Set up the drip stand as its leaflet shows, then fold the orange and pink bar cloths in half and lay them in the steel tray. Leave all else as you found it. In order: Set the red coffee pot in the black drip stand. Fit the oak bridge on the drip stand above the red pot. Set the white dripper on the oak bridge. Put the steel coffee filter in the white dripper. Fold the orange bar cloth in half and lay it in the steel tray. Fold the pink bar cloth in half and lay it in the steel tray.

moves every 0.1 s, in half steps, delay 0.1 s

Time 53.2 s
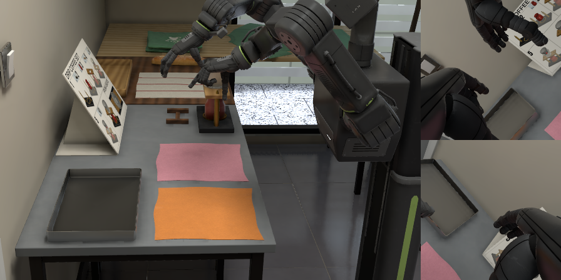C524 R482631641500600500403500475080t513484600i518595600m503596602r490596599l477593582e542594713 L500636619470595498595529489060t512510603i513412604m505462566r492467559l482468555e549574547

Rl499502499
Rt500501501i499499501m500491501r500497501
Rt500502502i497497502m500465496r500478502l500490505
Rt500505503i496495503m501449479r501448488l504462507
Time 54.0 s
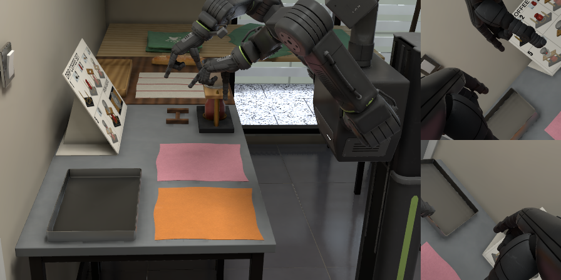C524 R482631641500600500403500475063t512488603i513590603m505538572r491535569l481536571e542594713 L500636619470595498595529489061t513511603i513411604m505463563r492467556l482467550e549574547

Rm500499495l500500494
Rt500503501i500491502r501500496l501500497 Lt500496501i500504501
Rt500509501i500490502 Lt500491501i500509501
Ri500492501m500500499 Lt500493502i500507502
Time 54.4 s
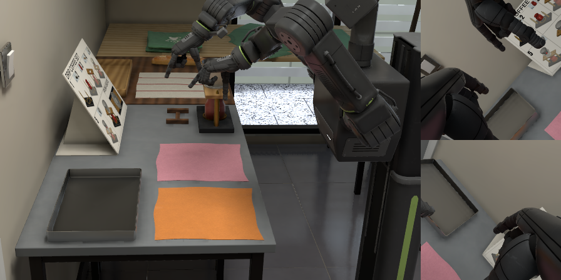C524 R482631641500600500403500475059t512490603i513587604m505536563r492534558l482532551e542594713 L500636619470595498595529489059t513510603i513413604m505463563r492467556l482467550e549574547

Lt500499500i500499499
Rt500502500i500498500 Lt500496500i500502500
Rt500501500i499500500 Lt500490501i500509501m500500499r500500499
Rt500501500i499500500 Lt500501500i499500500
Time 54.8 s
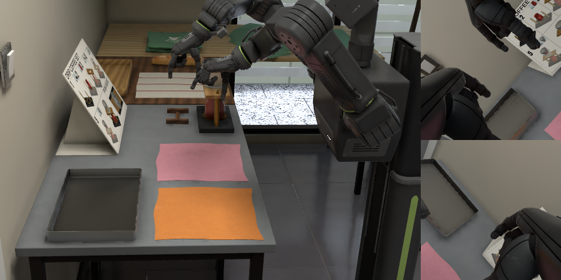C524 R482631641500600500403500475046t513499604i513579605m505536562r492534556l482533550e542594713 L500636619470595498595529489050t513503605i513418606m505463563r492467556l482467550e549574547

Lt500500499i500499500
Ri501500500 Lt500486500i500513500m500500499r500499499l500500499
Ri501500500 Lt501470498i502530498m500500497r500500498l501500498
Lt500503500i500496499m500500501r500500501l501500500
